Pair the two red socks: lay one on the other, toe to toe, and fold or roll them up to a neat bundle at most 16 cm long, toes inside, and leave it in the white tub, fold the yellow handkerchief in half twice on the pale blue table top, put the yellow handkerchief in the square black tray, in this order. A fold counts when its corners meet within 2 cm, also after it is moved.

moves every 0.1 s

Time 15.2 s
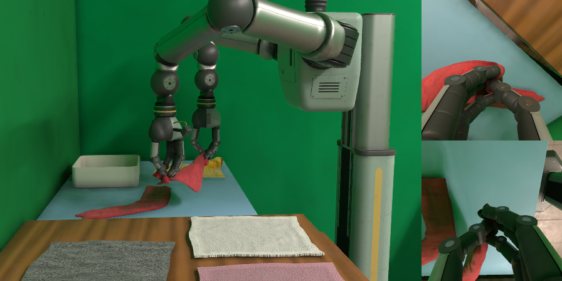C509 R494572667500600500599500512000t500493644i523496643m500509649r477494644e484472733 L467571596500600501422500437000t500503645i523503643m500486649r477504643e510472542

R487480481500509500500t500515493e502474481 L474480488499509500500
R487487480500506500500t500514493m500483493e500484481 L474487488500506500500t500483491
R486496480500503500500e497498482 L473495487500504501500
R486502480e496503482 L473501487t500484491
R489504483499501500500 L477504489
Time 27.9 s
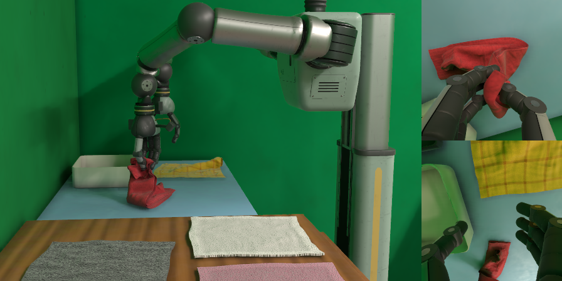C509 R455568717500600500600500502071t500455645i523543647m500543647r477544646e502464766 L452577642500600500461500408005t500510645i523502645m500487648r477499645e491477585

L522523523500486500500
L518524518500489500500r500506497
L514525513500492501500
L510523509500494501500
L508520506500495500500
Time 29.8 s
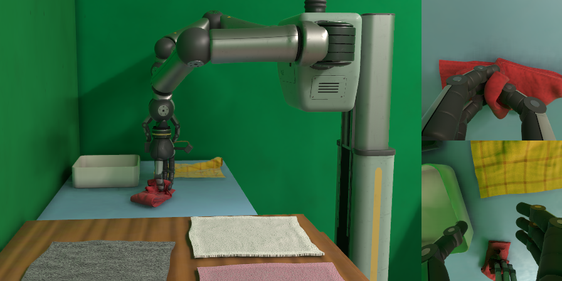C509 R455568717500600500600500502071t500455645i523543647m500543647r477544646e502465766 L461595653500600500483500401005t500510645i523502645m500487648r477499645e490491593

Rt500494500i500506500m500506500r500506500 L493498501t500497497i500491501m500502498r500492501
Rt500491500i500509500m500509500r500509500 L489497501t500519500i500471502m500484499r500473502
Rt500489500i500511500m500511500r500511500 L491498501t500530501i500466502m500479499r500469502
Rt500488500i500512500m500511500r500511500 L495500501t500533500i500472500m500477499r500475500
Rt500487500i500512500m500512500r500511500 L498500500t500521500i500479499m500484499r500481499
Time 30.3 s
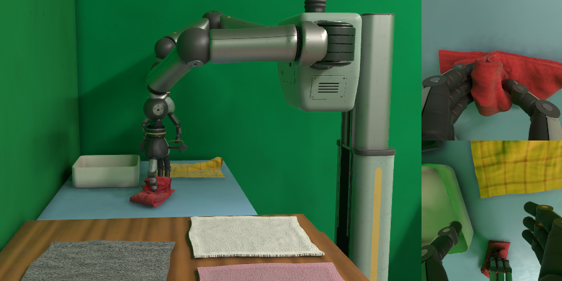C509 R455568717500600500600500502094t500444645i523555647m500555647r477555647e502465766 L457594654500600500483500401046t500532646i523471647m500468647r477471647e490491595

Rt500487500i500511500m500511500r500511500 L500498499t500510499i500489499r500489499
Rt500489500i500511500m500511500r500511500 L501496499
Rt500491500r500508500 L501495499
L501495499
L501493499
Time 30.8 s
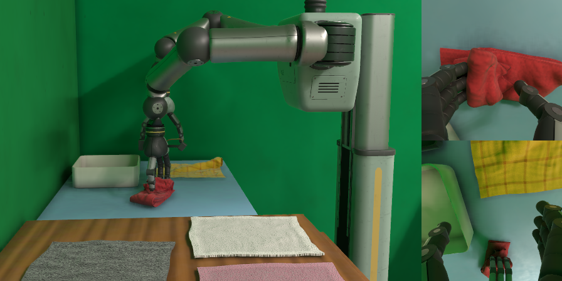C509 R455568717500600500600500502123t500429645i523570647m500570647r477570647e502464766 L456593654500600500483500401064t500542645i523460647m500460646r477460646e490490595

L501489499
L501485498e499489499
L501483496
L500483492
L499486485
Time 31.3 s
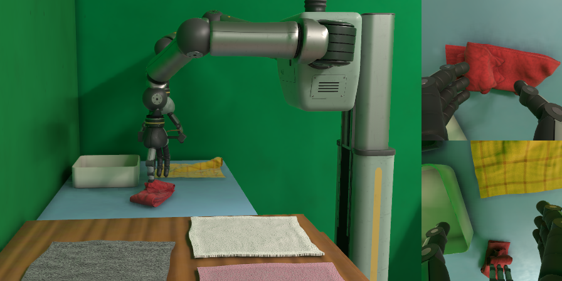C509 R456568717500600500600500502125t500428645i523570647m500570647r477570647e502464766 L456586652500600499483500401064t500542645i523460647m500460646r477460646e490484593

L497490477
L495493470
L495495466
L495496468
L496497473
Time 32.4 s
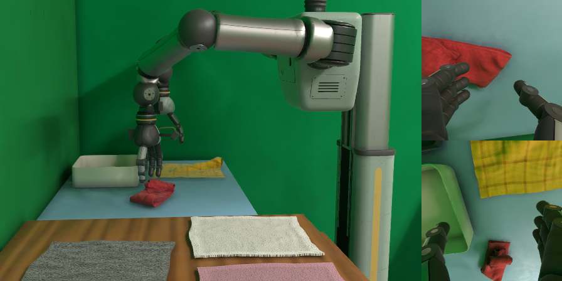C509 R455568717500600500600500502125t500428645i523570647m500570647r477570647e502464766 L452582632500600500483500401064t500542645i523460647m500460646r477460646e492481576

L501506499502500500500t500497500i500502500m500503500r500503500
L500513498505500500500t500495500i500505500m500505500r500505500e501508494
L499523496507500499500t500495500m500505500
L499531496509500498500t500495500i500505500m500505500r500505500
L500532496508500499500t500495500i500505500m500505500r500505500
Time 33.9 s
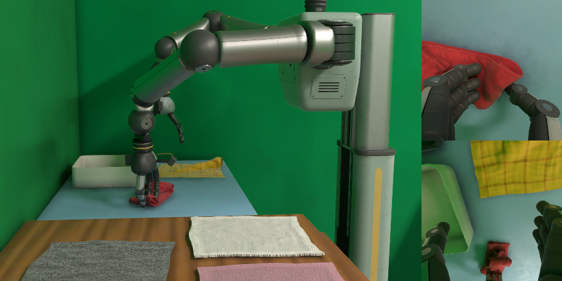C509 R456568717500600500600500502125t500428645i523570647m500570647r477570647e502464766 L451599631502599514483514402030t500525645i523477647m500477647r477477647e494493570

Lt500495500i500505500m500505500r500505500
Lt500495500i500505500m500505500r500505500
Lt500495500i500506500m500506500r500505500
Lt500495500i500506500m500506500r500506500
Lt500495500i500506500m500506500r500506500
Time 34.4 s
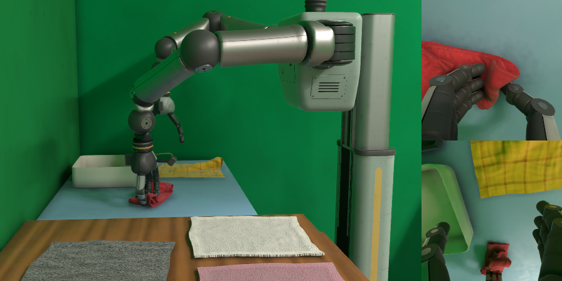C509 R456568717500600500600500502125t500428645i523570647m500570647r477570647e502464766 L451599631502599514483514402019t500519645i523483647m500482647r477482647e494493570

Lt500495500i500506500m500506500r500506500
Lt500494499i500507499m500507499r500506499
Lt500494500i500507499m500507499r500507499
Lt500495500i500507499m500507499r500506499
L502500499t500495500i500506500m500507500r500506500
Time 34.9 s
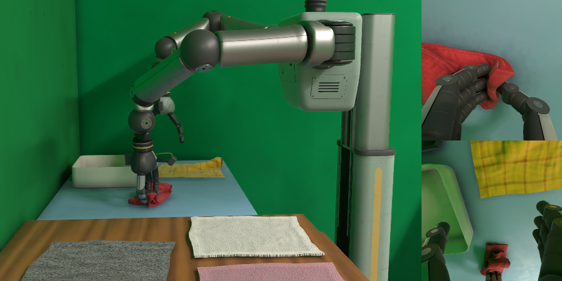C509 R456568717500600500600500502125t500428645i523570647m500570647r477570647e502464766 L451599631502599514483514402008t500513645i523490647m500487647r477489647e494493570

L502497500t500494500i500506500r500506500
L503492502t500496500i500507500m500502499r500506500
L503485505499500500500t500498499i500508499m500501498r500507499
L503479509498500500500r500508499
L504476514t500491497i500504498m500507498r500504498
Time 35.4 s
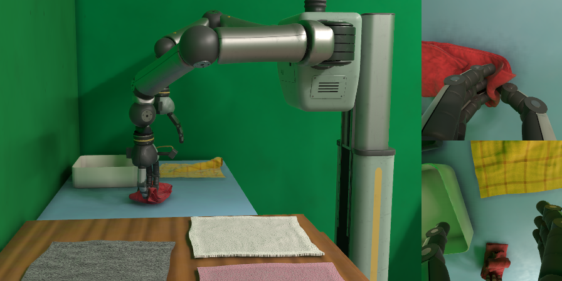C509 R455568717500600500600500502125t500428645i523570647m500570647r477570647e502464766 L452593633502599512483513402007t500513646i523497648m500488647r477496647e493490571

L506475518498500500500t500483493i500506496m500512497r500506497
L506477521497500501500t500476488i500510494m500515495r500508495e496485521
L507481526497500501500t500476487i500511494m500516493r500509495e495486525
L508486529497500500500m500517493
L507493531497500501500
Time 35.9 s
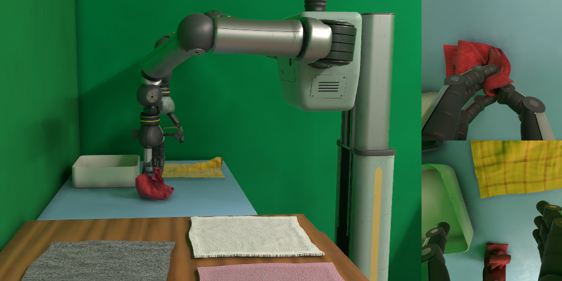C509 R455568717500600500600500502125t500428645i523570647m500570647r477570647e502464766 L455582646501600508483508402004t500508645i523499646m500486649r477504643e491483582

L508500531496500501500t500480489
L508506529497500501500
L507512526497500501500
L506517519r500501500
L505519516498500500500
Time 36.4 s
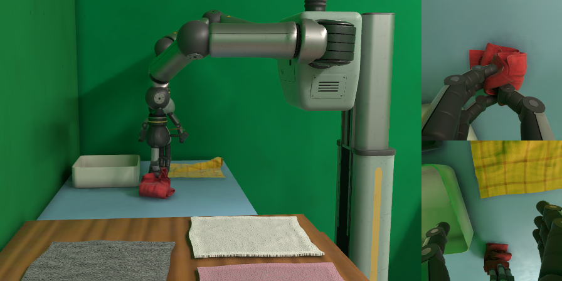C509 R455568717500600500600500502125t500428645i523570647m500570647r477570647e502464766 L458587662500600502483502401004t500508645i523499646m500486649r477505642e490487599

L503517510
L503515507499500501500r500501499
L502510504
L502506502
hold
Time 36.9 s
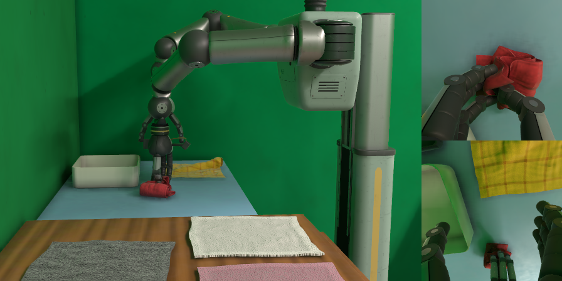C509 R455568717500600500600500502125t500428645i523570647m500570647r477570647e502464766 L459594666500600500483500401004t500507644i523499646m500486649r477505642e491491606

hold
L501500499
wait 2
L501499499t500482490i500508496m500518493r500499500
Lt500493495i500498499m500508495r500490503
L501498499t500512500i500483501m500494498r500481504
Lt500522501i500475501m500487498r500470504
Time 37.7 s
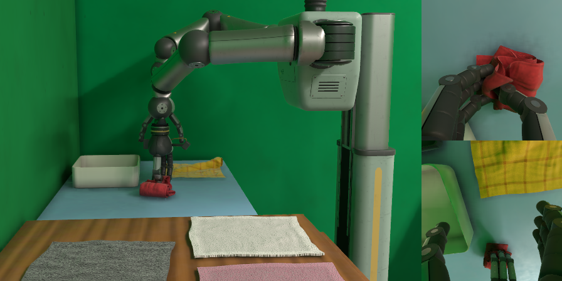C509 R455568717500600500600500502125t500428645i523570647m500570647r477570647e502464766 L459594666500600500483500401010t500511644i523490646m500483647r477493645e491491606

L501497499t500524501i500476500m500486498r500473502
L502496499t500521500i500485500m500490499r500480500
L501494499t500516500i500494500m500496500r500492500
L501493499i500499500r500499500
L501493499t500503500
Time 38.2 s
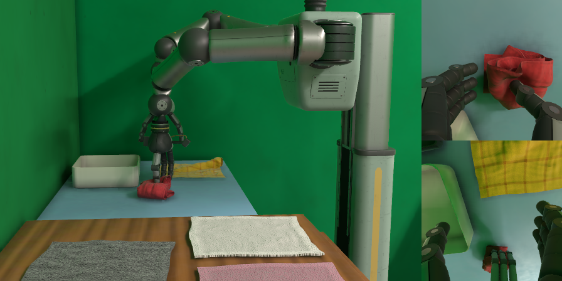C509 R455568717500600500600500502125t500428645i523570647m500570647r477570647e502464766 L459592666500600500483500401047t500536645i523472646m500471647r477471646e491490605

L501492499t500496500
L501488499t500494500
L501482499t500494500
L502478498e500485498
R501499498 L501475496500501500500e501477499
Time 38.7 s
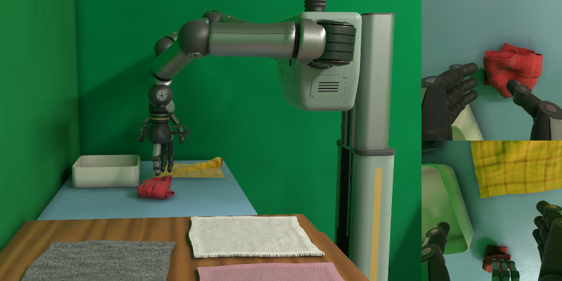C509 R455568717500600500600500502125t500428645i523570647m500570647r477570647e502464766 L459583665499600500483500401041t500531645i523472646m500471647r477472646e490485604

R501500494500501501500 L499477489500502500500e501477493
R502501488 L498481480500503500500e501480485
R502503478500502500500 L496487468500505500500
R502505469500503499500 L493490459500507499500
R503507460500504500500 L492493452500508499500
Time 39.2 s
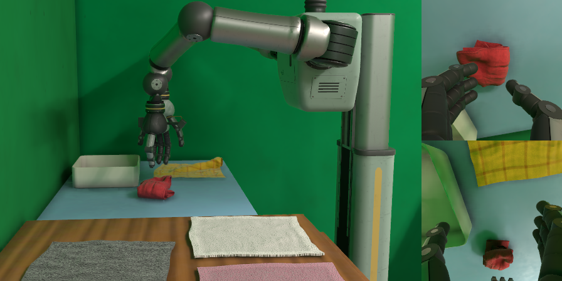C509 R456570706500600500600500498125t500428645i523570647m500570647r477570647e497465760 L456575650500600500474500403041t500530645i523472646m500471647r477472646e491475592

R503508456500505500500 L492495450500508500500
R504508455500505500500e479504465 L492495450500509500500
R503508455500505500500e481503465 L492495450500509500500
R503508455499504500500 L493495451500508500500
R503509455499504500500 L493495452500508500500
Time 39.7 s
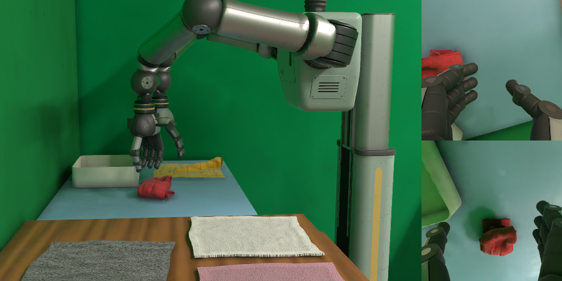C509 R457575681500600500599500489125t500428645i523570647m500570647r477570647e487468742 L451573622500600500458500409041t500530645i523472646m500471647r477472646e495471571

R503509456500504500500 L493495458500507500500
R503508456500505500500 L495496465500506500500
R503507460500504500500 L496497475500504500500
R503506466500503501500 L498498485499503500500
R502504476499503501500 L500499494
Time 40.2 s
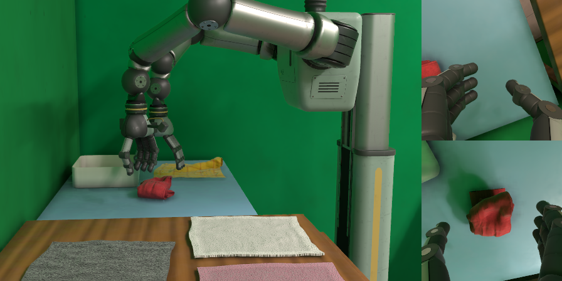C509 R458580660500600501598500482125t500428645i523570647m500570647r477570647e481473723 L448572607500600500450500413041t500530645i523472646m500471647r477472646e499469561

R502502487
R501500495
R501500499500500500500
L501499501
hold
hold
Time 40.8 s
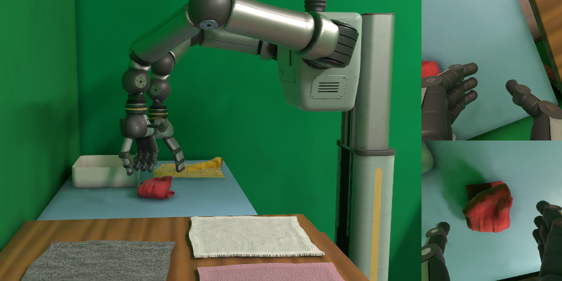C509 R458580657500600500598500481125t500428645i523570647m500570647r477570647e481475720 L448572608500600500450500413041t500530645i523472646m500471647r477472646e499469561

hold
R501499502e500498497 L501499501
hold
L501499501
R501499501
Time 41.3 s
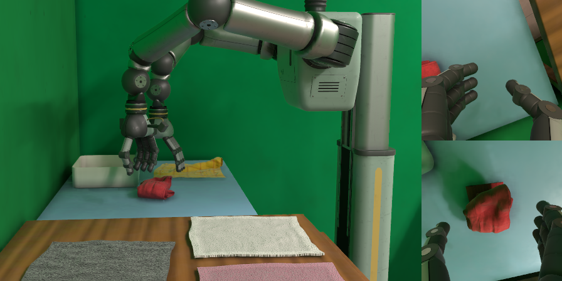C509 R458580658500600500598500481125t500428645i523570647m500570647r477570647e481474720 L448572608500600500450500413041t500530645i523472646m500471647r477472646e499469562

hold
hold
R500505500t500503500i500498500m500498500r500498500
R499513500t500504501i500499500
R498523500t500501500m500500499r500499500
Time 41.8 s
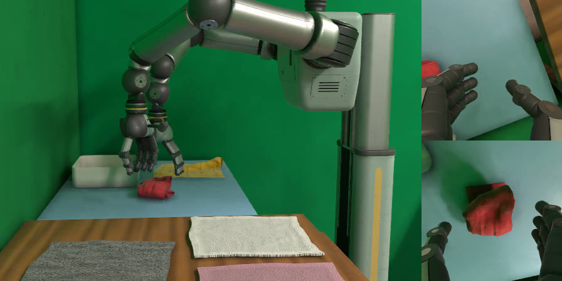C509 R457584658500600500598500481120t500430646i523569647m500568647r477568647e480476719 L448572608500600500450500413041t500530645i523472646m500471647r477472646e499469562

R498530500t500501500m500500499
R498530500t500507502i500497501m500497501r500497501
R499526500t500499500i500501500m500499501r500500499
R500521500t500504501i500498500m500497501r500497500
R501517500t500497498i500500499m500501499r500501499
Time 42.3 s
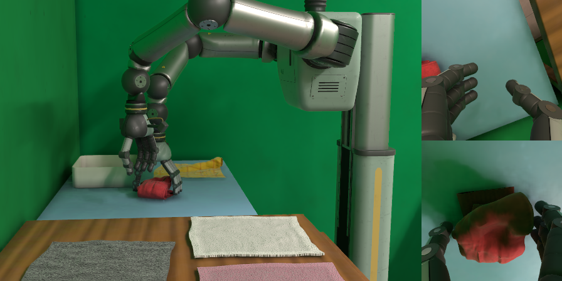C509 R456599658500600500598500481116t500433646i523568647m500566647r477566647e479486716 L448572608500600500450500413041t500530645i523472646m500471647r477472646e499469562

R501511500
R501507501
R501503501r500501500
Rt500499500
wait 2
R501501501t500504500i500496500m500496500r500496500
Rt500508500i500492500m500492500r500492500
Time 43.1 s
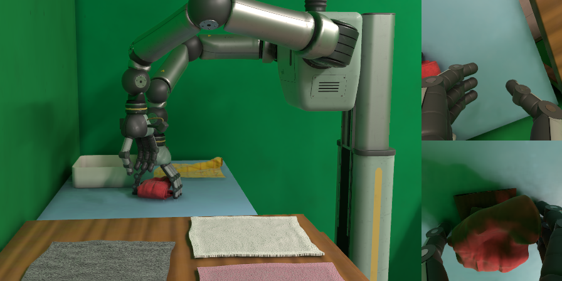C509 R456601657500600500598500481118t500431645i523568646m500566646r477566646e479488715 L448572608500600500450500413041t500530645i523472646m500471647r477472646e499469562

Rt500511500i500489500m500489500r500490500
Rt500512500i500487500m500488500r500488500
Ri500487501m500488501r500488501
R501502501t500508501i500487501m500487501r500488501
Rt500507501i500486501m500486501r500487501
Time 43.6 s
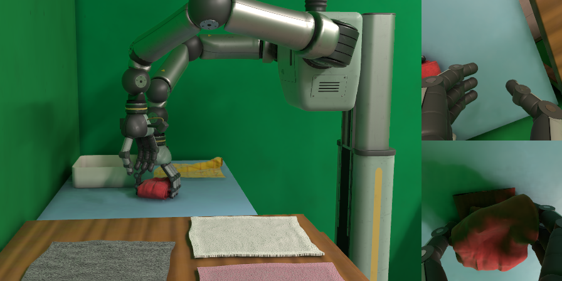C509 R457601657501600500598499481093t500441645i523553646m500552646r477552647e479488715 L448571608500600500450500413041t500530645i523472646m500471647r477472646e499469562

Rt500508500i500487500m500487500r500488500
Rt500509500i500487500m500488500r500488500
Rt500510500i500487500m500488500r500488500
Rt500510500i500487500m500488500r500488500
Rt500510500i500488500m500488500r500488500
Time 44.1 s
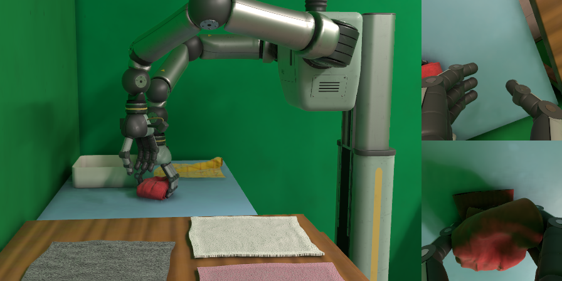C509 R457601657501600500598499481069t500452645i523538646m500538646r477538647e479488715 L448572608500600500450500413041t500530645i523472646m500471647r477472646e499469562

Rt500510500i500488500m500488500r500488500
Rt500510500i500488500m500488500r500488500
Rt500511500i500489500m500488500r500488500
Rt500512500i500489500m500488500r500488500
Rt500512500i500496500m500495500r500495500
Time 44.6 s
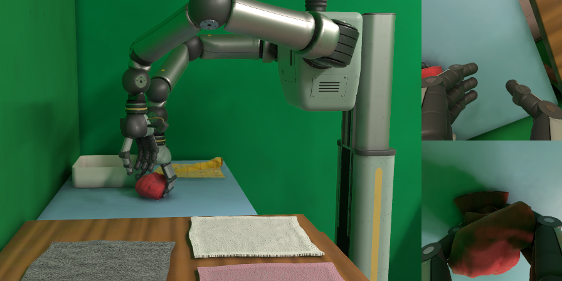C509 R457601657500600500598500481043t500464645i523523646m500524647r477525647e479488715 L448572608500600500450500413041t500530645i523472646m500471647r477472646e499469562

Rt500512500i500496500m500495500r500494500
Rt500512500i500497501m500496500r500494500
Ri500500501m500499500r500498500
Rt500507498i500496499m500496499r500495499
Rt500512496i500492498m500492498r500492498
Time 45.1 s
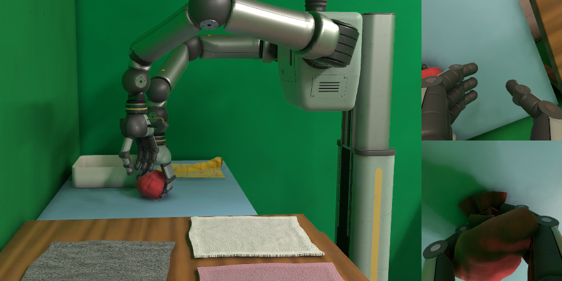C509 R456601657500600500598500481029t500474645i523520646m500520646r477521647e479488715 L448572608500600500450500413041t500530645i523472646m500471647r477472646e499469562

R502501502t500516494i500489497m500489497r500489497
R501497502t500513496
R500490501t500509497i500493499m500493499r500492498
R500482501t500505499i500496500r500495499e500486502
R500473502t500501501i500498501m500496500r500498500
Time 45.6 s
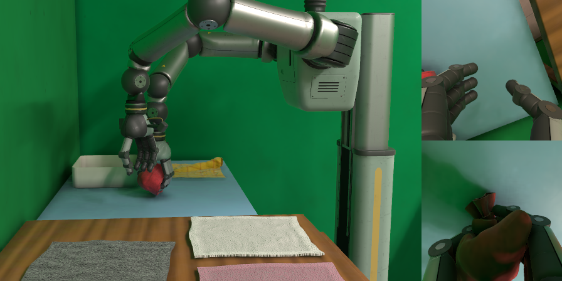C509 R456596658500600500598500481009t500486641i523509644m500513645r477511644e479485716 L448572608500600500450500413041t500530645i523472646m500471647r477472646e499469562

R499466503t500499502i500500501m500497500r500499501
R497462505t500498502i500501501m500498500r500500501
R495459507t500498501
R492460511t500498501i500501501m500498500
R490465514r500500501
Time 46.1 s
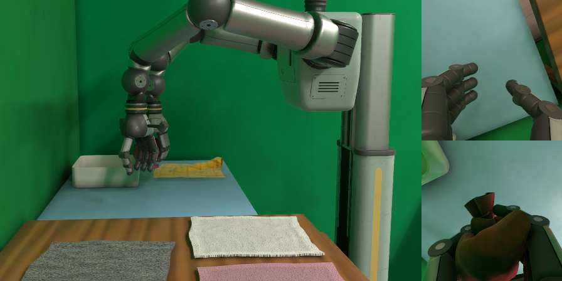C509 R453575662500600500598500481013t500482644i523511646m500512646r477512646e481472722 L448572608500600500450500413041t500530645i523472646m500471647r477472646e499469562

R487473516t500498501m500499500
R486480516
R489489513
R492494510
hold
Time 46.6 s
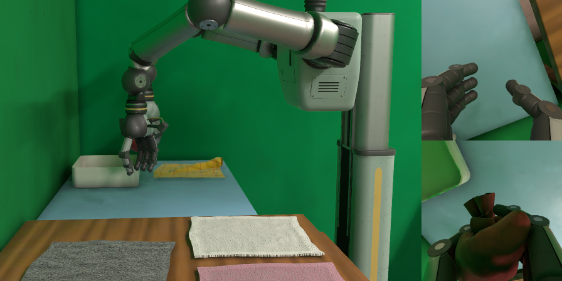C509 R446568669500600500598500481015t500480645i523511646m500512646r477513647e483467727 L448572608500600500450500413041t500530645i523472646m500471647r477472646e499469562

R500499502
hold
hold
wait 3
R502499499
hold
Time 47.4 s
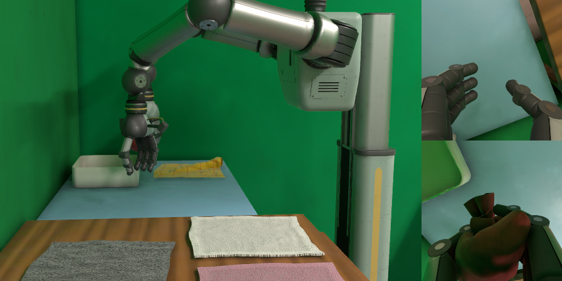C509 R446568668500600500598500481015t500480645i523511646m500512646r477513647e483467727 L448572608500600500450500413041t500530645i523472646m500471647r477472646e499469562

hold
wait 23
R497500505
R492500510500499500500e501498500
R486500518500498500500
R479499525500497501500
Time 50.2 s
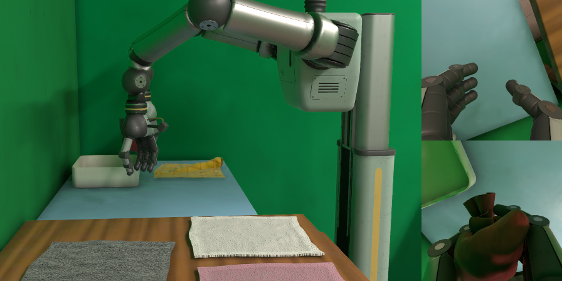C509 R443568673500600500598500482015t500480645i523511646m500512646r477513647e484466728 L448572608500600500450500413041t500530645i523472646m500471647r477472646e499469562

R473500533500497500500
R468500538500497500500
R466501541500496501500
R467502540500496501500
R470507536500496500500e495516495
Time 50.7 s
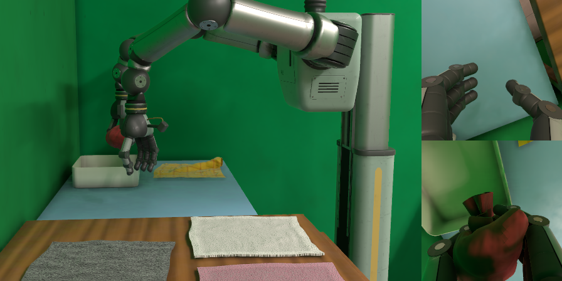C509 R425569693500600500599500489015t500480645i523511646m500512646r477513647e484468732 L448572608500600500450500413041t500530645i523472646m500471647r477472646e499469561

R474513531500495500500e493523491
R479523526501495501500e493529491
R484531520501495501500e493532488
R488536516500495501500e495536486
R492536512500495501500e495534485
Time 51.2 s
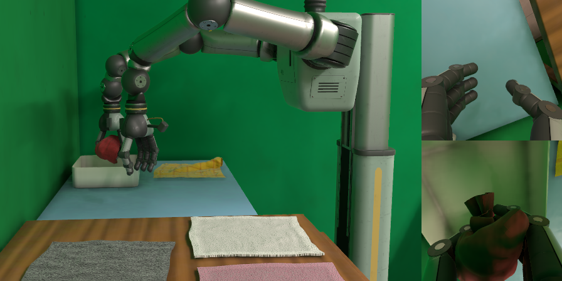C509 R413583706501600500600499498015t500480645i523511646m500512646r477513647e481483727 L448572608500600500450500413041t500530645i523472646m500471647r477472646e499469561

R495533508e497530484
R498528504500498501500
R500521501
R501515500
R502510500
